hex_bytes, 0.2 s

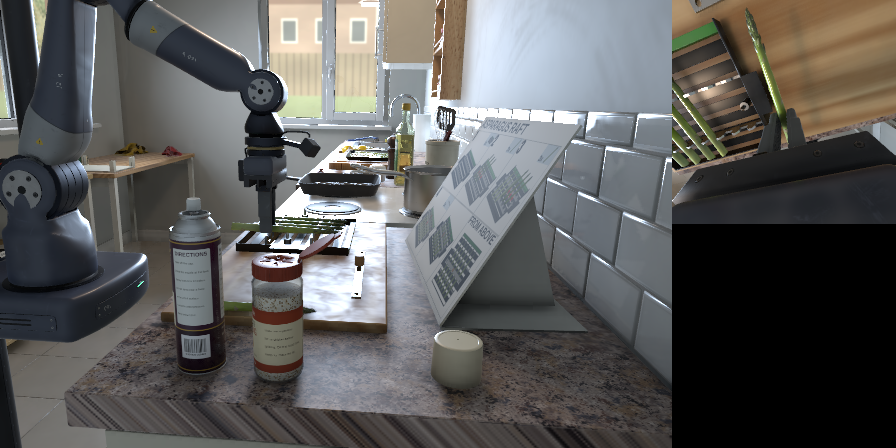R -117 206 846, 0 100 -2, -12 -1 -99, 11. Base. Camera 285, 0 23 97, 100 -1 0

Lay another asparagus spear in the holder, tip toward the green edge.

80053B7FE8108047EFEBA800800800
